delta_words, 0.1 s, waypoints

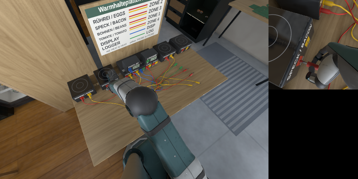R -210 751 395, -76 64 12, 64 68 36, 2, tips 18 34 106, 19 57 109, 6 46 62. Base. Head 55 62. Camera 1579, 0 88 47, 100 0 0

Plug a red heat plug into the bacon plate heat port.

R left 4 up 1 away 8 tipaway 0 close 2t501508496i501491496m500500500 B500500500 E501500
